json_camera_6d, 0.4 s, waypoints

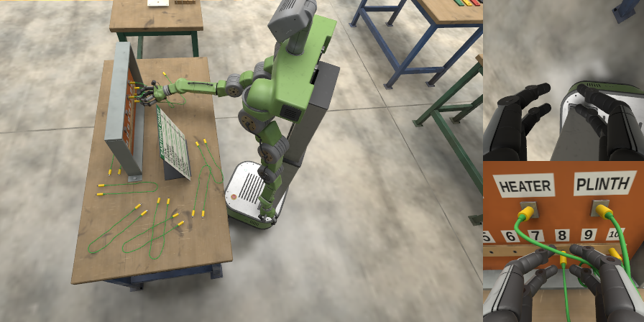R -578 -361 1497, -96 24 13, -16 -87 48, 19, tips 18 -18 146, 18 17 146, -18 17 146, -18 -18 146. L 176 379 1672, 13 66 74, -92 -20 35, 40, tips 18 28 147, 18 -28 147, -18 -28 147, -18 28 147. Base. Camera 2112, 8 -49 -87
{"right": {"position": [-0.578, -0.361, 1.497], "rotation": [-0.224, -0.438, -0.871, -0.156, -0.866, 0.475], "gripper": 0.019, "thumb": [0.018, -0.018, 0.146], "index": [0.018, 0.017, 0.146], "middle": [-0.018, 0.017, 0.146], "ring": [-0.018, -0.018, 0.146]}, "left": {"position": [0.176, 0.379, 1.672], "rotation": [-0.380, 0.726, -0.573, -0.915, -0.205, 0.347], "gripper": 0.040, "thumb": [0.018, 0.028, 0.147], "index": [0.018, -0.028, 0.147], "middle": [-0.018, -0.028, 0.147], "ring": [-0.018, 0.028, 0.147]}, "base": [0.000, 0.000, 0.000]}

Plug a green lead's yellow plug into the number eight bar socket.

{"right": {"position": [-0.587, -0.359, 1.497], "rotation": [-0.226, -0.437, -0.871, -0.155, -0.866, 0.475], "gripper": 0.021, "thumb": [0.018, -0.019, 0.147], "index": [0.018, 0.019, 0.147], "middle": [-0.018, 0.019, 0.147], "ring": [-0.018, -0.019, 0.147]}, "left": {"position": [0.176, 0.379, 1.672], "rotation": [-0.379, 0.726, -0.574, -0.916, -0.205, 0.346], "gripper": 0.040, "thumb": [0.018, 0.028, 0.147], "index": [0.018, -0.028, 0.146], "middle": [-0.018, -0.028, 0.146], "ring": [-0.018, 0.028, 0.146]}, "base": [0.000, 0.000, 0.000]}
